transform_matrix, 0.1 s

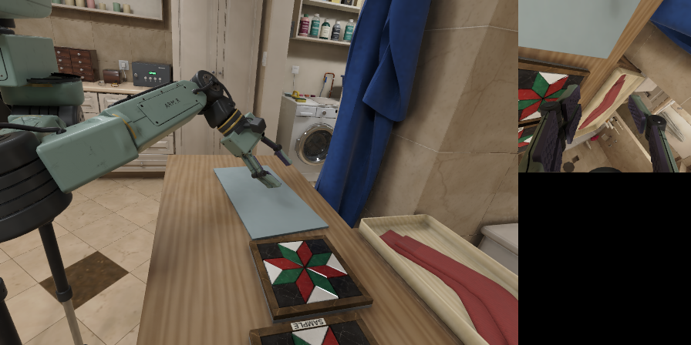R 709 -131 175, 72 -19 -66, 65 51 56, 60. Base. Camera 468 -664 422, 31 86 -40, 95 -30 10
matrix: -0.233 0.651 0.722 0.709 0.835 0.514 -0.194 -0.131 -0.498 0.558 -0.664 0.175; gripper: 0.060
base: 0.000 0.000 0.000

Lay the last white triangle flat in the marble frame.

done
